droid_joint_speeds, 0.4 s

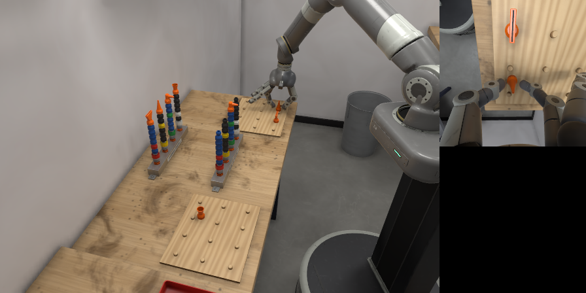R joints 65 56 -7 84 1 45 -66, 295 -589 31, 5 -2 -100, 92 -39 5, 28, tips 0 -27 175, 30 123 159, 0 24 178, -30 125 157. Torso joints 804. Base. Camera 708 776 840, -8 -80 -60, -99 12 -2

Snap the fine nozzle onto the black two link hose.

[0.00, 0.00, 0.00, -0.01, 0.00, 0.00, 0.00, 0.87, 0.000, 0.010, 0.000, 0.000, 0.000, 0.000, 0.000, -0.010, 0.000, 0.000, 0.000, 0.000, 0.000, 0.000, 0.000, 0.000]
